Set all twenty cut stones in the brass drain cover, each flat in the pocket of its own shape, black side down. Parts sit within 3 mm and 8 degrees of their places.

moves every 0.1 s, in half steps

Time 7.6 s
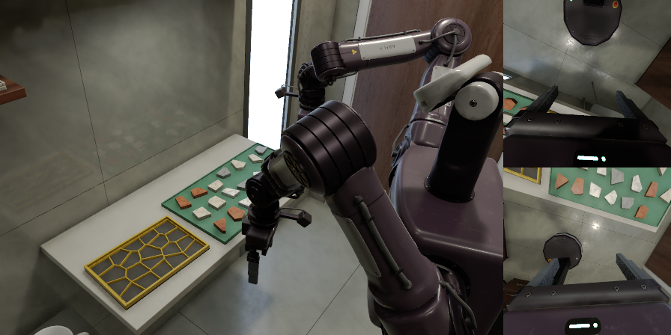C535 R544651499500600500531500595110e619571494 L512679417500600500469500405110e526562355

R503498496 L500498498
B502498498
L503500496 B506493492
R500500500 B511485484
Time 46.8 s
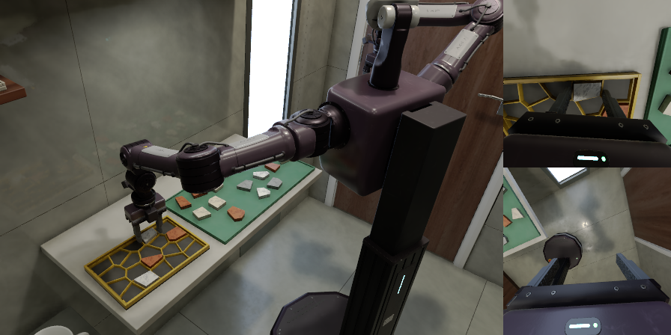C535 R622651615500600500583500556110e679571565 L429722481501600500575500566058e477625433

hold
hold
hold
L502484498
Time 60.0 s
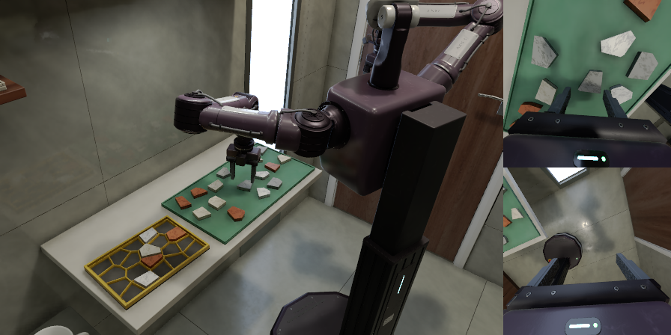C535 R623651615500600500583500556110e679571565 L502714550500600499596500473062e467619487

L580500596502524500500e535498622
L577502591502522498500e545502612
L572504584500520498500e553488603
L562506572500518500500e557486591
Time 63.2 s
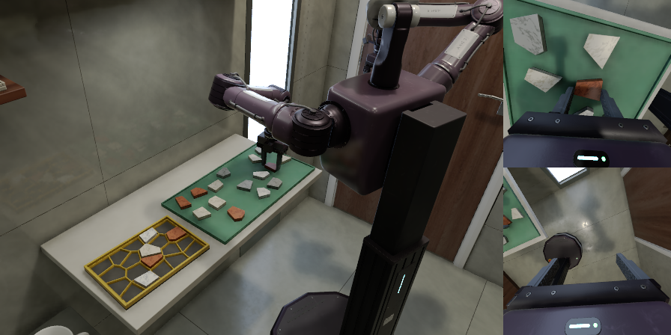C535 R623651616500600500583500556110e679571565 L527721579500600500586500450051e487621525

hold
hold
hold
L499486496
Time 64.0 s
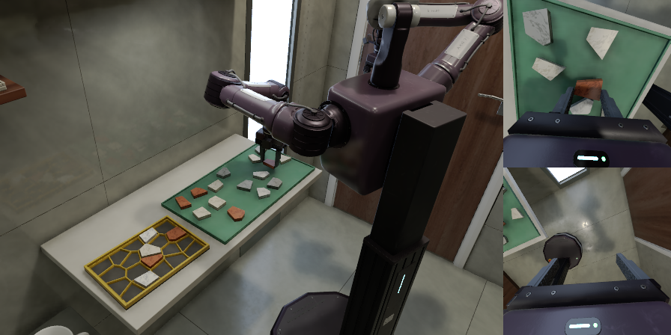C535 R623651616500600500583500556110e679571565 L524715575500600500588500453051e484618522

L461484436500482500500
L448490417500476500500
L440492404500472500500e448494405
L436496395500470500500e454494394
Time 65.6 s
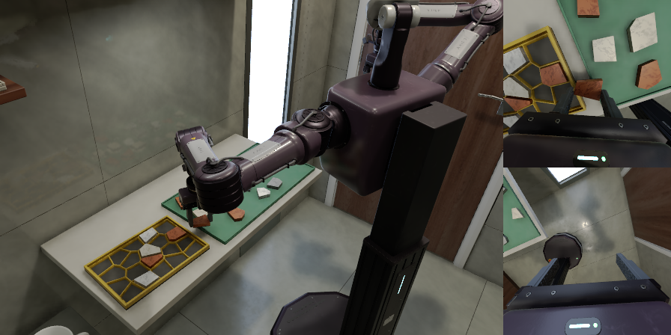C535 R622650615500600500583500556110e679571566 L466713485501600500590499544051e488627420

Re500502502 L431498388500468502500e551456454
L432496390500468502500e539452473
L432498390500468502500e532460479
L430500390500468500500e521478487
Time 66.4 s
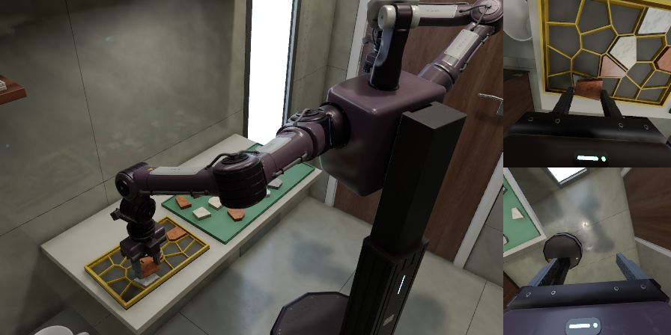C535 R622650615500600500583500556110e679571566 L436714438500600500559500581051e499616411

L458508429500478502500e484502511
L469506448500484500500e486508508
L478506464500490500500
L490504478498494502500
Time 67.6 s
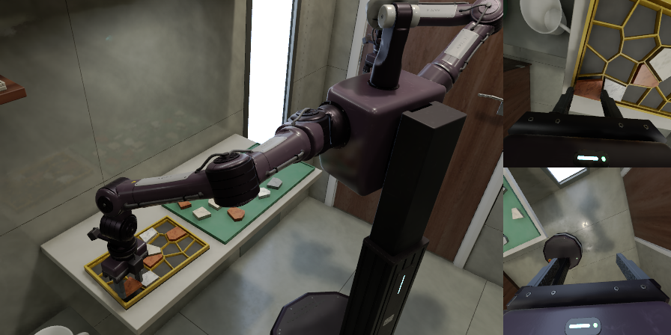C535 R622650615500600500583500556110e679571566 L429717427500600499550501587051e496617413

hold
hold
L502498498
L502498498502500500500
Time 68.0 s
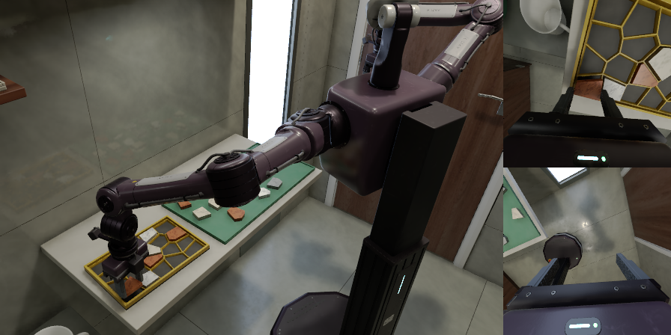C535 R622650615500600500583500556110e679571566 L429717427500600499550501587051e496617413

L502502498
L502510498
L502516500
L502516500
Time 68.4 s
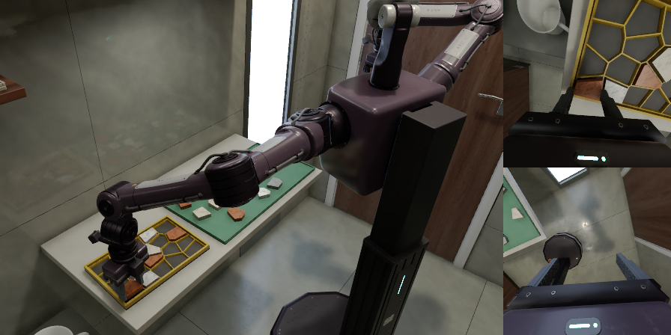C535 R622650615500600500583500556110e679571566 L429719427500600500550500587051e495618414

L504510501
L504504501
L502500500500500500510
L502500500500500500509
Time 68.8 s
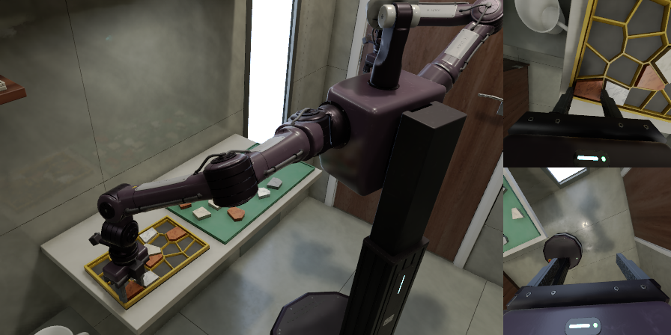C535 R622650615500600500583500556110e679571566 L429721427500600500550500587051e495618414

hold
hold
hold
hold
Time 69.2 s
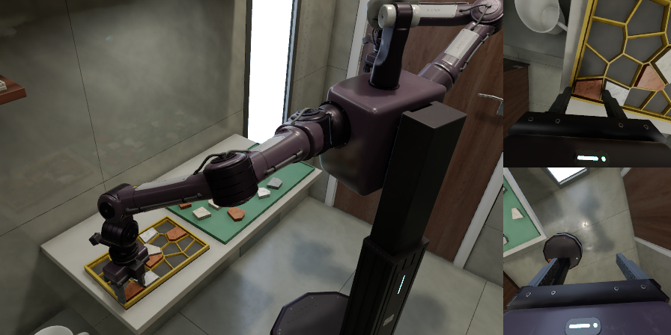C535 R622651615500600500583500556110e679571566 L429721427500600500550500587060e494618414

hold
hold
L502484498
L504472501500500500503
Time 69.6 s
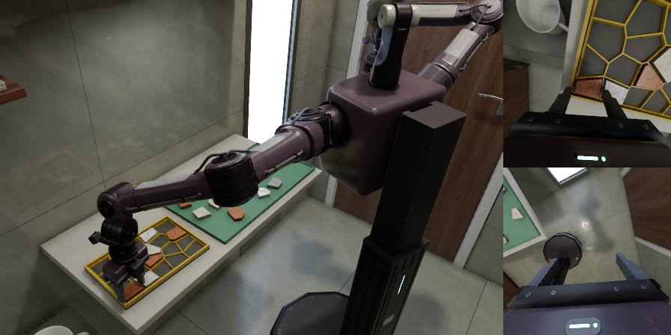C535 R622651615500600500583500556110e679571566 L429719427500600500550500587060e495618414

L510472510500500500503
L521478520500500500503
L532484536500502500503
L543490553e521502485
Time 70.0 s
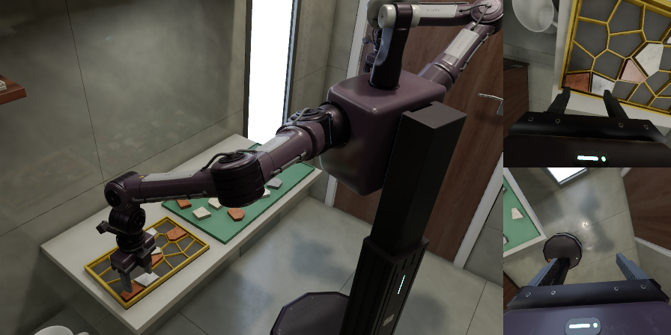C535 R622650615500600500583500556110e679571566 L434715433500600500550500586063e498616412

L557492569500504500500
L567494579
L574496586500504500500
L577498593502504500500e507508495
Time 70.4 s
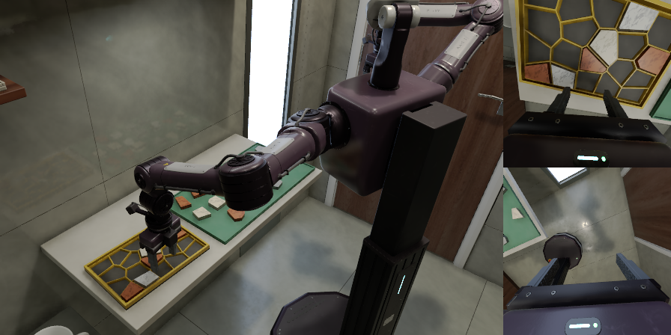C535 R622651615500600500583500556110e679571566 L449714451500600499553501585063e502616409

L576498595502506500500e498512500
L577498593500506498500e482508509
L577500593500504498500e471508517
L575500593500504500500e461510525
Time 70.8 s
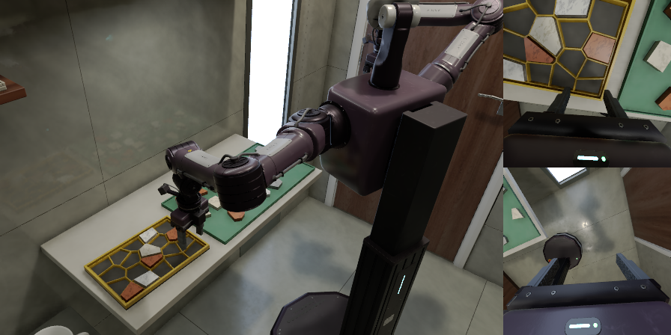C535 R622651615500600500583500556110e679571566 L465714472500600500556500583063e499618411

L577500593500506500500e451516536
L577498593e443518545
L577498593502504498500
L577498593500506498500
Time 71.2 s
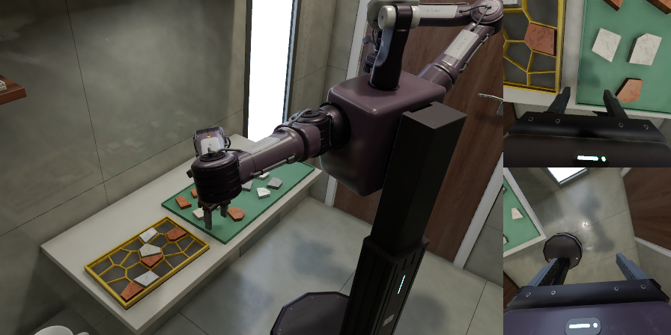C535 R622651615500600500582500557110e679571566 L482714492500600500559500581063e487622421

L577500593500506500500
L577500593500504500500
L577500593500504500500
L575500593500504500500e446522643
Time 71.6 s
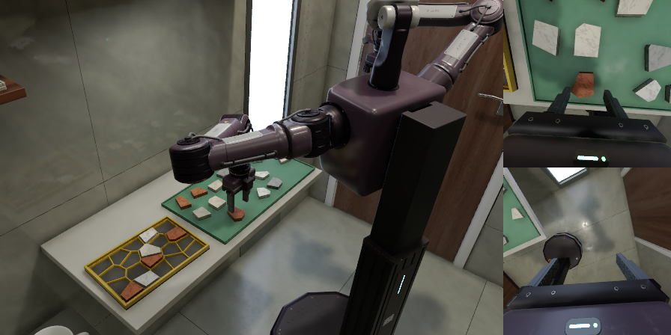C535 R622651615500600500583500556110e679571566 L499715513500600500562500578063e471628445

L574504588502504500500e463504650
L570504584502504500500e476488644
L560506572500504498500e493482629
L550506560500504498500e505474611
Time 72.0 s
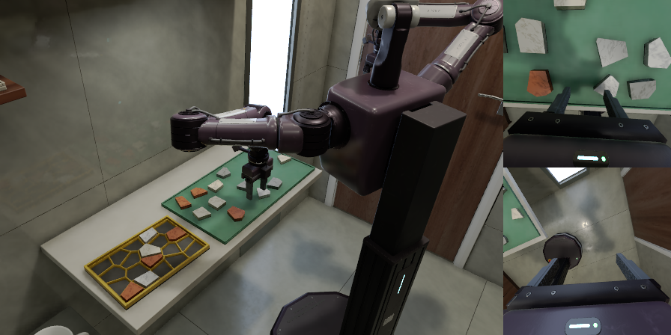C535 R623651616500600500583500556110e679571566 L513716531500600500564500577063e466626476

L537506543e507474583
L525506529502502500500e510478559
L516504515e508482536
L507500507e506486521
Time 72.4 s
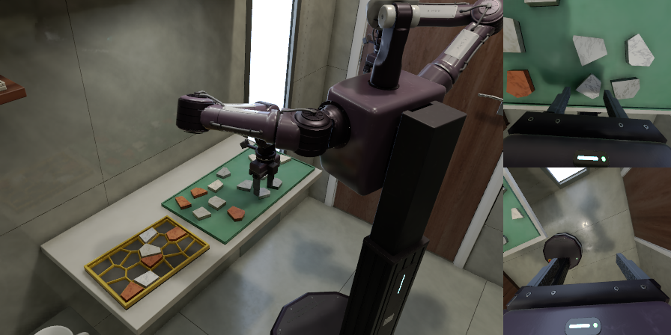C535 R623651615500600500583500556110e679571566 L518717537500600500565500576063e468621491

hold
hold
hold
hold
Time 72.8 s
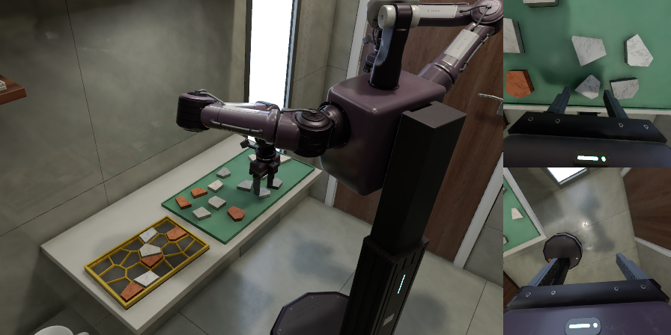C535 R623651615500600500583500556110e679571566 L518717537500600500565500576063e468620491

hold
L499500496
hold
hold
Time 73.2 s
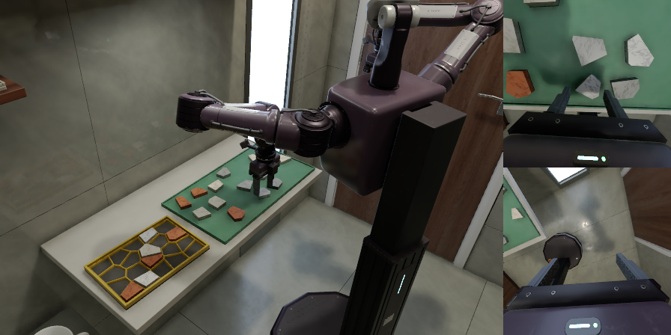C535 R623651615500600500583500556110e679571566 L518717537500600500565500576063e468621491

hold
L498510498
L498520498
L500520498
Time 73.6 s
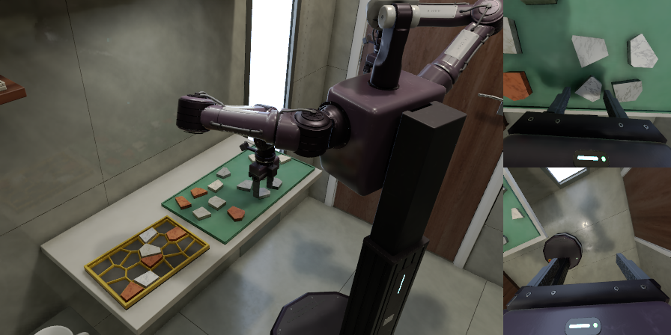C535 R623651615500600500583500556110e679571566 L518720537500600500565500576063e468622491

L500514498
hold
hold
L500498498500500500480
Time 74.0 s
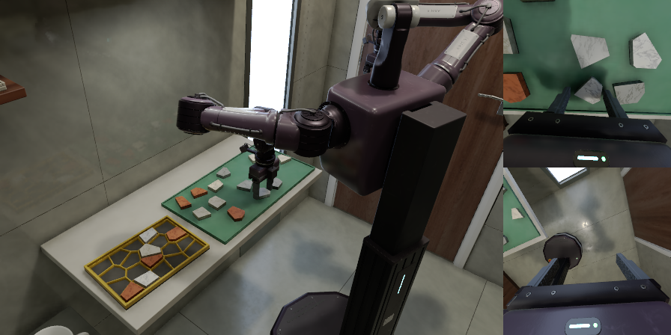C535 R623651615500600500583500556110e679571566 L518721537500600500565500576063e468623491

hold
L500500498
hold
hold
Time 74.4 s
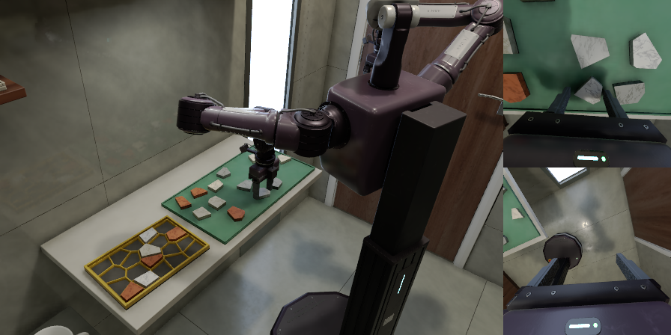C535 R623651615500600500583500556110e679571566 L518722537500600500565500576063e468623491

hold
hold
hold
hold
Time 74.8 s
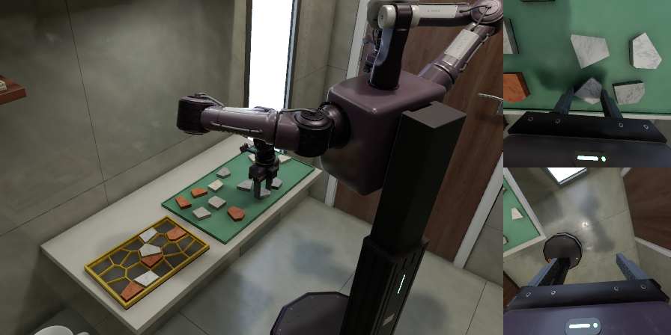C535 R623651615500600500583500556110e679571566 L518722537500600500565500576051e468623491

hold
L500486498500500500490
L499472496
L492468490500494500500
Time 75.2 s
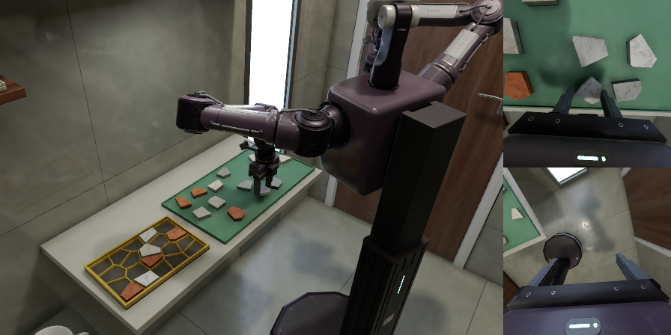C535 R623651616500600500583500556110e679571566 L517718537500600500565500576051e468621491

L482470478500486500500
L468476466500476500500
L456484451500468500500
L442490439500458500500
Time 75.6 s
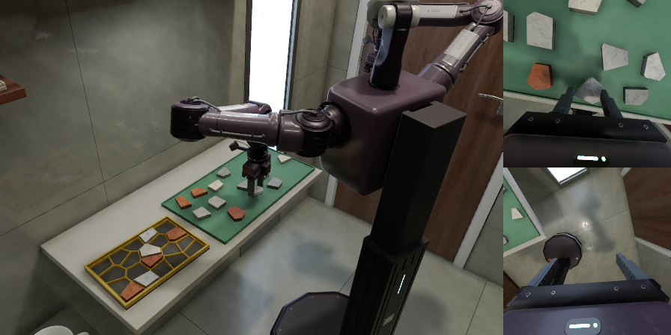C535 R623651616500600500583500556110e679571566 L511714530500600500552500586051e466620478

L430494428500450500500
L423496421500446500500
L421498417500444500500
L420500416500442502500
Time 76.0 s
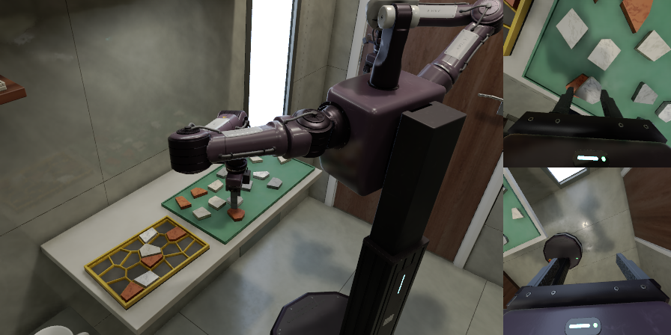C535 R622651615500600500583500556110e679571566 L492713511500600500508499600051e470623448

L419500418500440502500
L421498419498442500500
L421500419498442500500
L419502418500442500500
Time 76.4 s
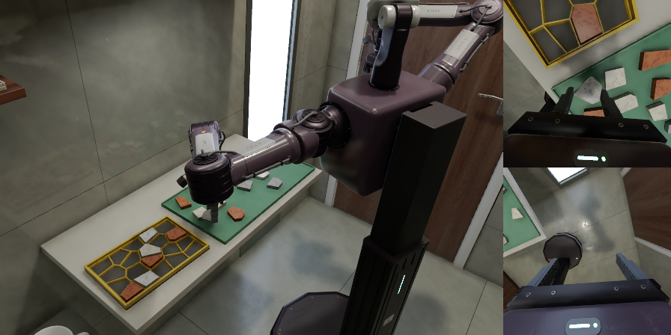C535 R622651615500600500583500556110e679571566 L474713494501600500464500593051e483626426

Re498498502 L421502417500442500500e543484451
Re498498502 L425504419500444502500e532468469
L428506426498448502500e522472480
L436508438500454502500
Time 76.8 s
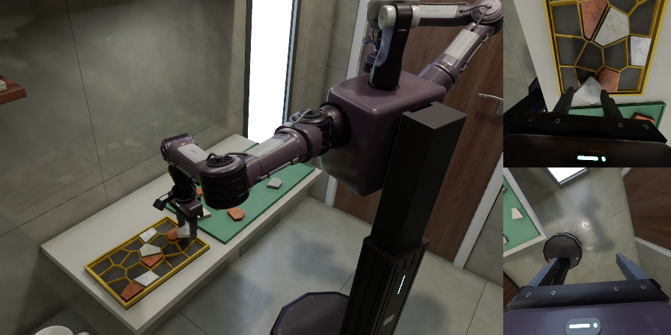C535 R622651615500600500583500556110e679571566 L457715477500600500429500571051e491622417

L448508448500462502500
L462508461500472500500
L475508471500480500500
L487504483500488502500
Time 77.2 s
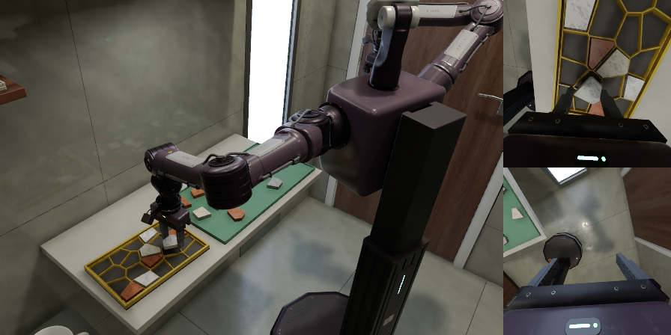C535 R622650615500600500583500556110e679571566 L449717469500600500417500555051e492621416

L496500491500494502500
hold
hold
hold
